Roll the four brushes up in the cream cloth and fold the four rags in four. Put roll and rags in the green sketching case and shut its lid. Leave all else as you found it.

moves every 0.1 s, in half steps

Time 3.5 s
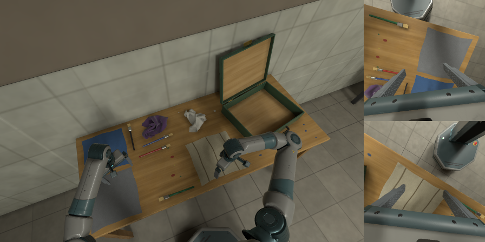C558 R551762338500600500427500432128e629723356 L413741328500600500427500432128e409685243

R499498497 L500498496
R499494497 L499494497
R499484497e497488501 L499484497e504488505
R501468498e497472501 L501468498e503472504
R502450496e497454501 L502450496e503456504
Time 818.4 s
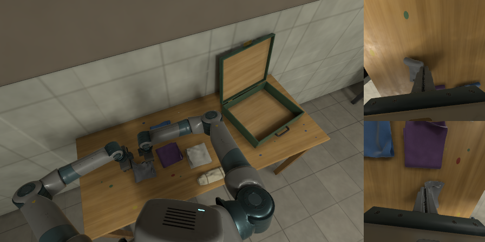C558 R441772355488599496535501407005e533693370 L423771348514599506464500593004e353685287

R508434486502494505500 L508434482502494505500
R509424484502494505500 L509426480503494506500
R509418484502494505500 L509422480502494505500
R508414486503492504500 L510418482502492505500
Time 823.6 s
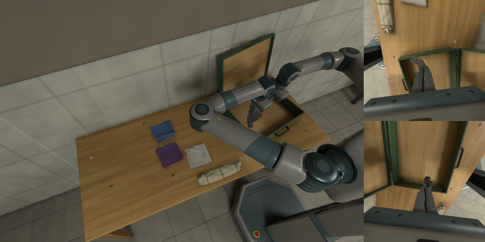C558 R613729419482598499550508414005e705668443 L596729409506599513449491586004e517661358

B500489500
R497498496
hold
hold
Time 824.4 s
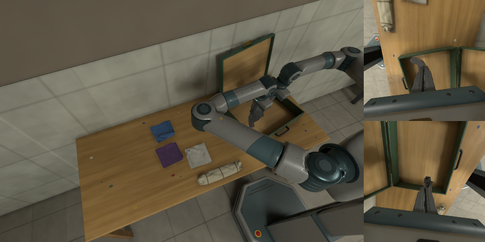C558 R614729420482598499550508414005e708667444 L597729410506599513449491586004e519661359

hold
hold
hold
R512512502 L512512502
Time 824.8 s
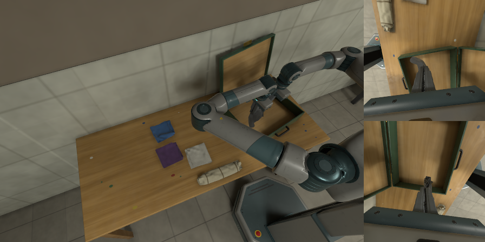C558 R614729420482598499550508414005e708667444 L597729410506599514449491586004e519661359

R524526506497498501500 L524526506497498501500
R537546511496498500500 L538546510496498500500
R544558515493496501500 L543558512494498499500
R539568512494498499500 L538566510494498499500
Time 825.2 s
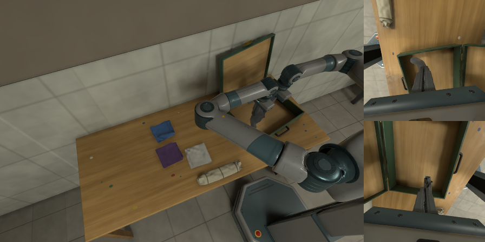C558 R620737422482598496551506414005e713672444 L602736412506599511448494585004e523665364

R526572507494498499500 L527570505494500499500
R515574501495498497500 L515574501495500497500
R505574498495498497500 L504576500495500497500
R500572500495500497500 L499572502496500495500
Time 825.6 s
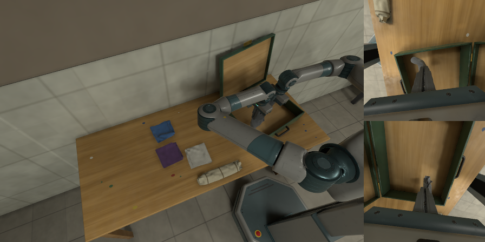C558 R622749423484598493552502415005e717680443 L605749412508599507448498586004e526673366

R496568507495500497500 L496568507496500495500
R491560516495500497500 L492560514495500497500
R487552523495500497500 L486552522495500497500
R484544530 L482546529e509516505
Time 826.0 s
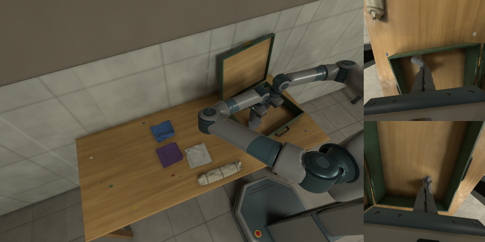C558 R620759425486598489552498415005e715686441 L603759415510599503448502586004e527680365

R481542535498500499500 L479540534e507514504
R476538539 L476538539
R474536543502500501500 L474536543502500501500
R473534545504500502500e469510494 L472536546504500502500
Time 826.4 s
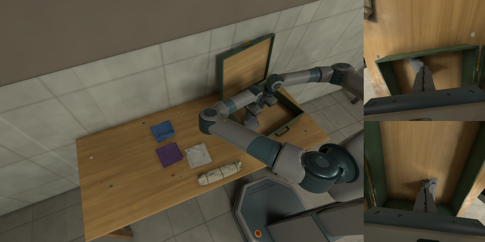C558 R616766432486598488552497415005e710689440 L599766422510599503448503586004e528682366

R472534546505500503500 L472534546505500503500
R472534546507500504500 L472534546505500503500
R475534546507500504500 L473534545507500504500
R476534544509500505500 L473534545509498505500
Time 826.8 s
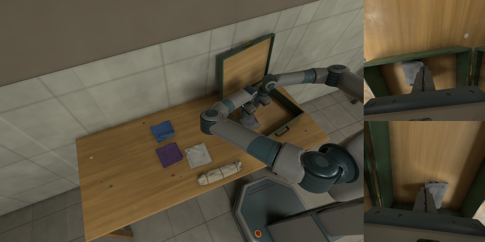C558 R611772440485598491552500415005e706691439 L594772430509599506449500586004e530685367

R474534543511502506500 L474534543511498506500
R476532544511502506500 L477534542511498506500
R475532541511502506500 L477532542511500506500
R479530539509500505500 L479530539509500505500
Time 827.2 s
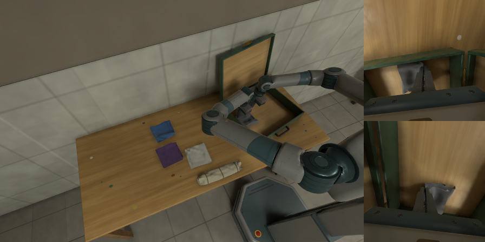C558 R607778447482598496551506414005e702694437 L590778437506599511448493585004e532688368

R481530535509500505500 L481528535509500505500
R484526530509500505500 L482526529
R484522525 L484522525507500504500
R488518521505500503500 L487518523e511504508
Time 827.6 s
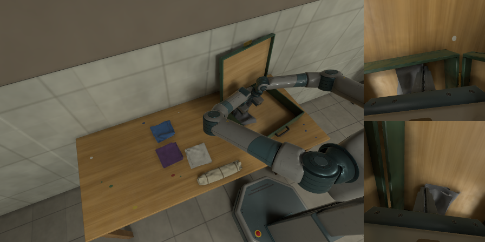C558 R604782452480598500551510415005e699696435 L587782442504599514448490585004e534690368

R490514518 L490514518505500503500
R494508511504502502500
hold
hold
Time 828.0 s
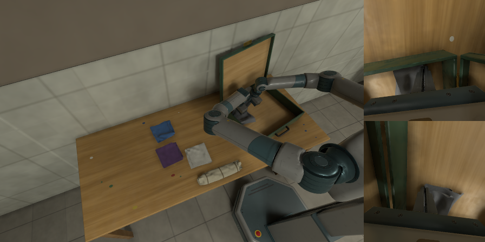C558 R602784454479598501550512414005e697697435 L586784444503599516448488585004e534690369

hold
R502498501501500503509 L500500500500500500510
R501498503501500503510 L499500502501500503507
R498498504502500501505 L500498504
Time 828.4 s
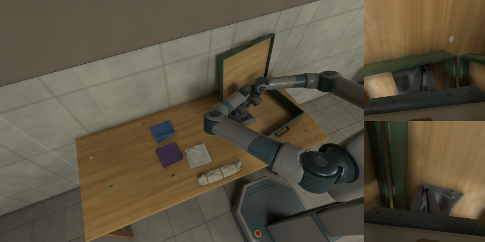C558 R602784455478598502550513414015e698697435 L585784444502599516449487585011e534690369

R498496504504500502500 L500496504504498502506
R498496504 L498494504504498502500
R497496505504500502506 L495496504504500502503
R496494507505500503500 L496494507505500503500
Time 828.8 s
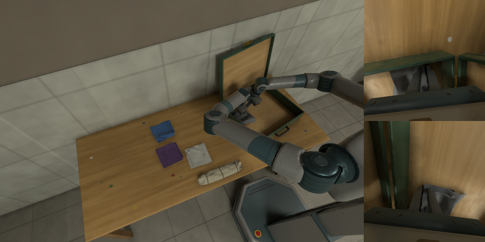C558 R602784456478597503550514415021e698697435 L585784445501598518448485584020e535690369

R494492511507500504500 L494492511507500504500
R492490514509500505500 L492490514509500505500
R490490518510500508500 L490490518511500506500
R489492519511502508500 L489492519512500507500
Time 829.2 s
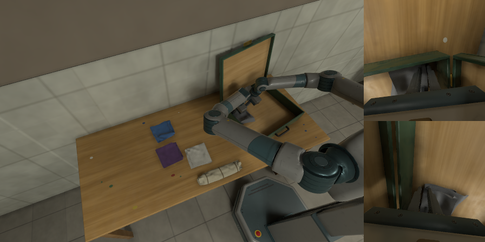C558 R600783458475596508550520415021e698697435 L583783448498597523449480583020e534690369

R490492518511502508500e499496502 L489492519512498507500
R493482512 L492482514
R498468508505500503500 L496468507505500503503
R504452497 L504452497
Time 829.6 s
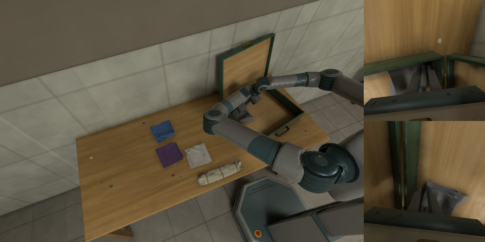C558 R599780461472595512548525416021e699696436 L581779450496596527449475582023e534689369

R508440490500500500505 L508440489500500500500
R512428482498500499500 L513430480498500499500
R516422475496500498508 L516422475496500498506
R516418470495500497500 L518418471495500497500
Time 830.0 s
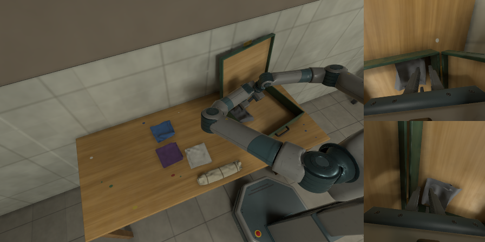C558 R600768458472595512548524416029e702690438 L583768448497596527449475582029e531684368

R520416468493500496504 L519416469493500496504e487454502
R522416464491498495500 L521414466490500497500e489452503
R525414459490498492505 L525416459489500496505e491450504
R529414452487498491500 L529414452486502492500
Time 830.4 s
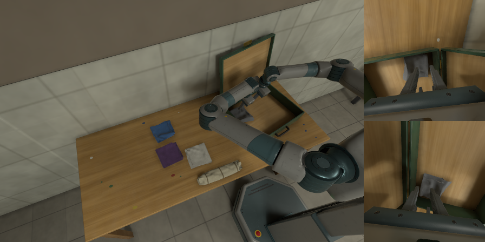C558 R604755452475597507549519415038e705683441 L587754442499598522448481583038e528676368

R531416448485498490500e508450511 L532416449484502491500
R529424452484498491500e506454510 L529424452484502491500
R525438459486498492500 L525438459488500493500
R517460473 L517460473491500495500
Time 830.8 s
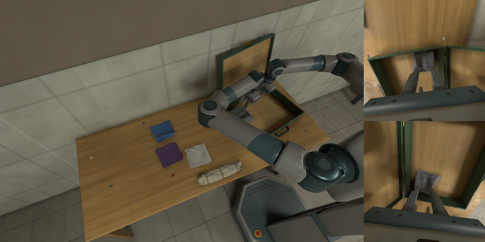C558 R608743445480598500551510414038e707675443 L591743435503599515448489585038e527669367

R510478485495500497503 L510478485495500497503
L504492493
hold
hold
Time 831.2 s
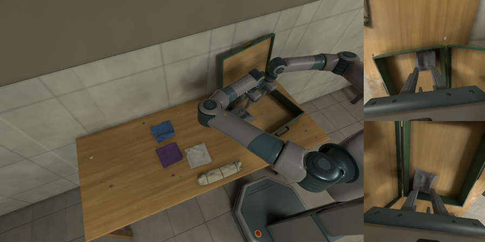C558 R609741444481598498551508414041e707674443 L592741434505599513448491585041e527668367

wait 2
B500502500
B500507500
B500515500
B500523500
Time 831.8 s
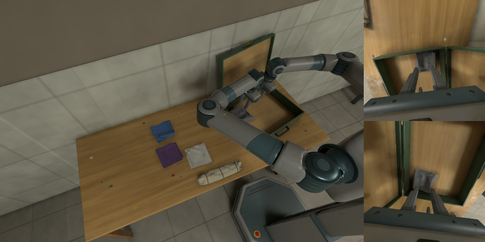C558 R607741443480598498551509414041e704674442 L590741433504599513448491585041e524668366

B500530500
B500537501
B501544501
B501550501
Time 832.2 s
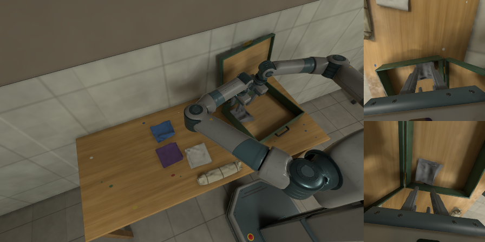C558 R591741438480598498551509414041e689674437 L574741427504599513448491585041e509668361

B500555501
B500560501
B500564501
B500567501
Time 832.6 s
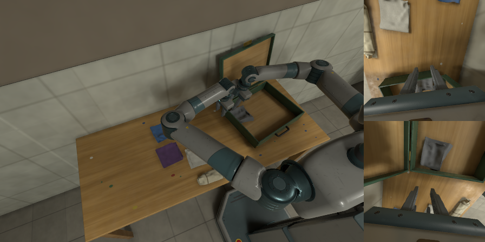C558 R567741429480598498551508415041e665674428 L550741418504599513448491585041e484668352

B500569501
B501571501
B501572501
B500571501
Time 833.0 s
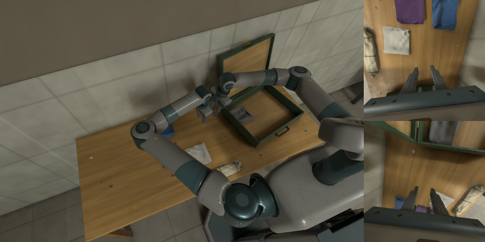C558 R537741418481598498551508415041e635674418 L520741408504599513447491585041e455668341

B500569501
B501568501
B501565501
B500561501
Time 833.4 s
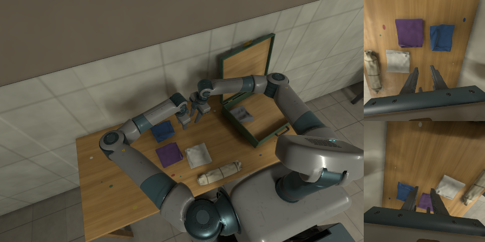C558 R508741408481598498552508415041e607674408 L491741397504599513447491584041e427668331

B500556501
B500552501
B500546501
B500539500
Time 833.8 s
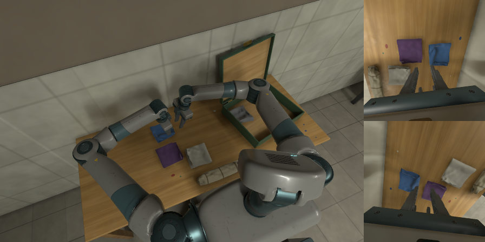C558 R486741400481598498552508415041e585674400 L469741389505599513447491584041e405668322

B501532500
B500525501
B500517501
B500509500
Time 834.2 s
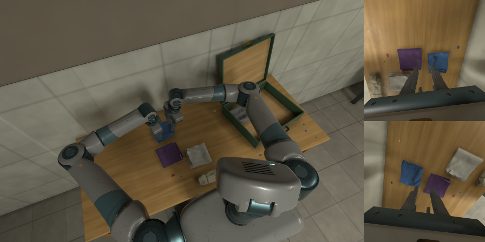C558 R475741396481598498552508415041e574674396 L458741385505599513447491584041e395668318

hold
hold
hold
hold
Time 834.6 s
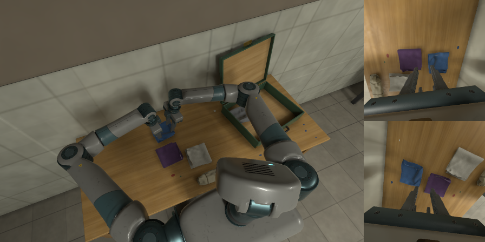C558 R476741396480598498552508415041e574674396 L459741385504599513447491584041e394668318

hold
hold
hold
hold
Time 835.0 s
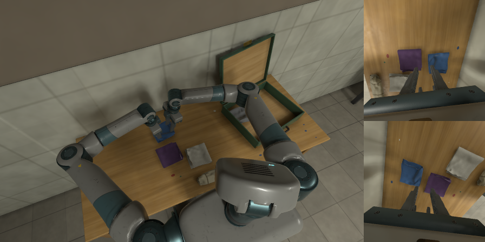C558 R475741396481598498552508415041e574674396 L458741385504599513447491584041e394668318

R502516505501502498500 L502516505501502498500
R498534512503504495503 L497534514503504495500
R494562519505506491500 L494560524505506491500
R492578527506508489500 L491578534506508489503
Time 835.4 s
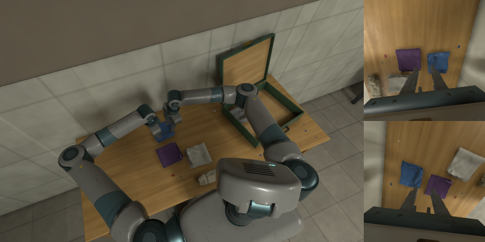C558 R475746398483599499551508414044e571676395 L458746387507599514448492585041e394671317

R492590532506508489500 L490590538507508488500
R492594535505508487500 L490594540507510488500
R492594535507508488500 L491596541507510488500
R493592533507510488503 L492592539507510488500e517558498
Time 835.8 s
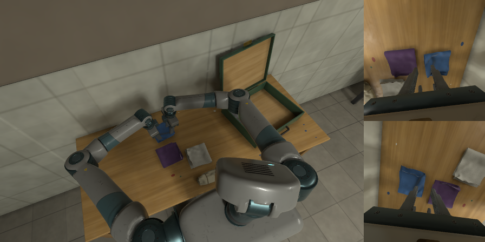C558 R473762403490599502547507412044e564683393 L456761394515598516452493588044e395681316

R494580528508508490500 L492580535507508488500e518550501
R495564522505506491500 L495564527506506489500
R497538514 L498540517
R499518506
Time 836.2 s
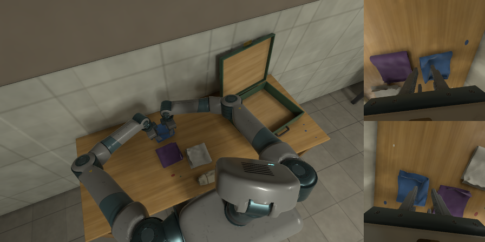C558 R471774408496600505544506411047e557688389 L454774399522596517456494589044e397688316

R502504501503502499500
hold
hold
R503498499 L501498498
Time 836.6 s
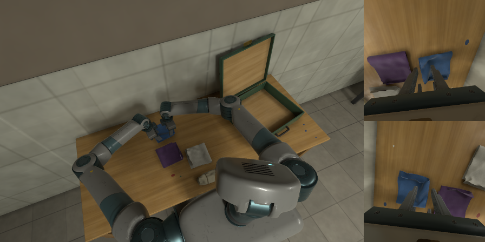C558 R471774408496600506543507410047e556689389 L454774400522596518456493589044e398689316

hold
hold
R504510497500500500497 L500508496501500503500
R505522496500502500495 L500520496500502504500
R504538493502502501497e493520492 L499538493499502506500
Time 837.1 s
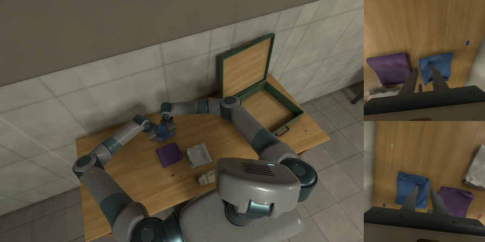C558 R472777408496600506543507410041e556689388 L454776399521596518456493590044e398690316

R504548493e494524490 L497548494498502508500
R504550493502502501500 L497548494498502508500
R506544494 L498542495
R505536496 L500534496
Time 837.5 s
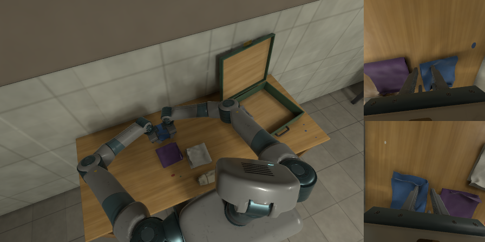C558 R472785407496600507542508410041e555693387 L453784398517597517457492590044e400693317

R504528497502502501496 L500528496499500502495
R503520499 L500518500
R500512500501500503496 L499510502502500501494
R499504502 L501504503
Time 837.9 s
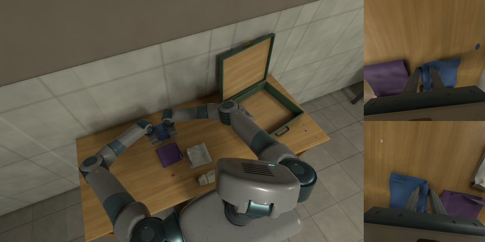C558 R472788407496600507542509409033e555696386 L453787399517597517457492590034e401695317

R501502503502500501497 L501502503504500502495
R501502503502500501500 L500500504
R501502503502500501494 L499500506504500502495
R500502504504500502500 L498500508
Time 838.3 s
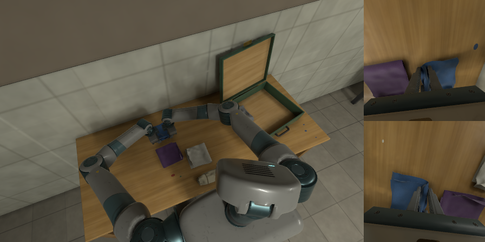C558 R472788408495600509542510410024e555696386 L453788399516597518457490590025e401695317

R499502506504500502495 L498500508504500502495
R498502508505500503500 L497500510505500503500
R498502508504500502495 L498500508505500503495
R498502508504500502500 L498500508505498503500
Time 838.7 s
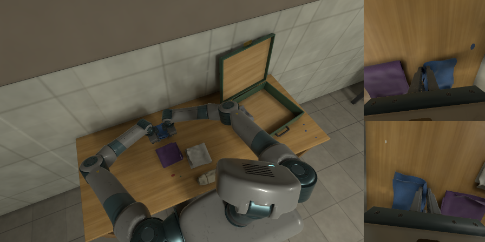C558 R471788409494599511542513410015e555696386 L452787401515597521458487590015e401695317

R501502507504500502495 L499500506504498502495
R501502507504500502500 L499500506504500502500
R502502505504500502497 L499500506504500502497
R502502505
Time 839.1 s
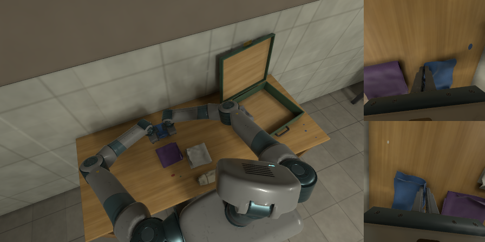C558 R470788410492599513542515410009e556696386 L452787402514596523457485589006e401696317

R503502504503500499497 L499500502502500501497
hold
R504502500501500498497
hold
R504502500500500500500
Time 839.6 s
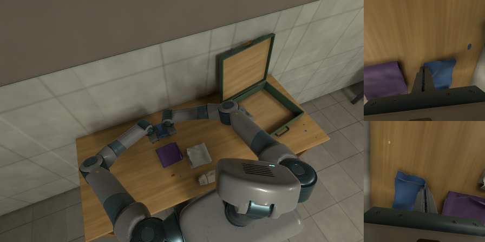C558 R470788410492599514542516410004e555696386 L452787402514596523457485589004e401696317

R504502500500500500504 L500500500500500500504
hold
hold
L501500498
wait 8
R504496500498502499500 L501496498
R504490502496500500500 L500490500496500500500
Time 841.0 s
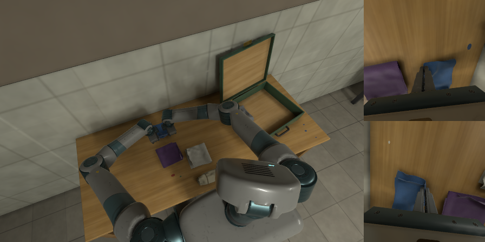C558 R470788410492599513541515410005e555696386 L452787402514596523457485589004e401696317

R504482502493500501500 L499482502493500501500
R503472504490500501500 L498472504491500500500
R502464505487500502500 L500464504488500500500e513474526
R501456507485500503500 L499458506486500501500e518468533
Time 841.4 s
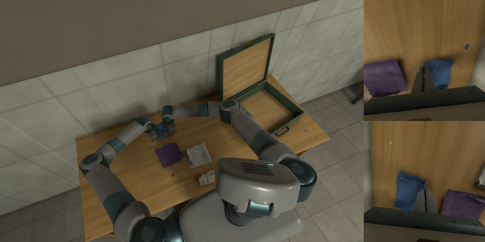C558 R470784411492599507541510410005e556694387 L451783403514597518457490590004e402693319

R499452511484500505500 L497452510483502502500
R498448512482498504500 L495448513482502504500
R496454511484498505500 L496454511485502503500
R497460510486498504500 L496462507486500504500
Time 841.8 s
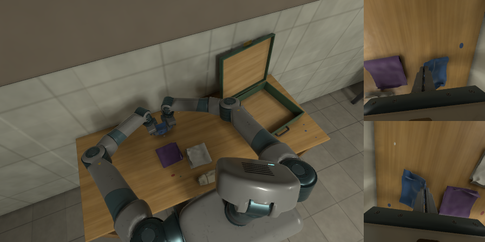C558 R469776414489599497542502409005e555691388 L450776406513599509458498591004e405687325

R500474504492500502500 L496476503
hold
hold
hold
R503498499 L501498498
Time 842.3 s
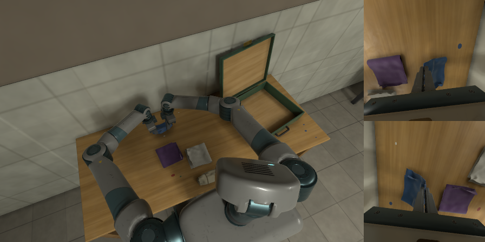C558 R469774414489599495542500409005e555690388 L450774406512599506458500591004e407686327

hold
R502490501 L501490498
R503476504498500499500 L502476501497500501500
R501456507497498501500 L500456504
R500438512495498502500e494466506 L500438509496500500500
